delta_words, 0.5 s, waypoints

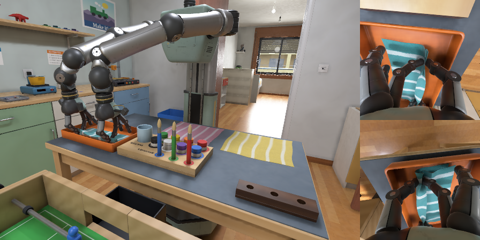R -436 292 784, 5 99 11, 46 -12 88, 1, tips 0 -10 146, 23 77 145, 0 8 148, -23 87 141. L -265 288 704, 5 99 10, -45 11 -89, 0, tips 0 19 144, 23 -78 145, 0 2 144, -23 -77 145. Base. Camera 318, 1 29 96, 100 -2 0

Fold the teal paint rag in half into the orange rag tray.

R down 1 tipnear 1 open 22t500489499i500526484m500512498r500511492 L right 0 tipnear 1 open 21t500500501i500477486m500478502r500475484 B500500500
